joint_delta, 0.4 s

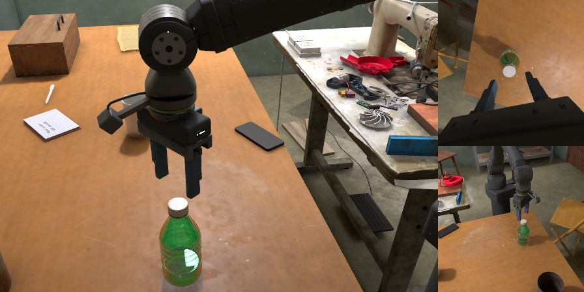R joints -75 39 67 0 74 142, 179 597 205, 0 0 -100, 92 39 0, 62. Camera -330 754 606, 77 -34 -54, -41 -91 0

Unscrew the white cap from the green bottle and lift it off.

R496512509500480503500
